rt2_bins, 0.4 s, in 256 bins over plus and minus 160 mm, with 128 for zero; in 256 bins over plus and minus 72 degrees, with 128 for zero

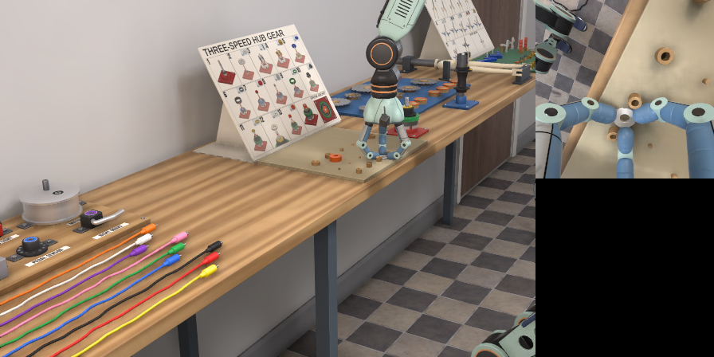R 381 147 9, 0 0 -100, 99 13 0, 20, tips 0 -18 132, 16 9 132, -14 9 132. Base. Camera -612 1503 551, 67 -66 -33, -71 -70 -4

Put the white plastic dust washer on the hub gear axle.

0 129 124 157 128 128 128 247 128 128 128 128 128 128 128 128 128 128 128 128
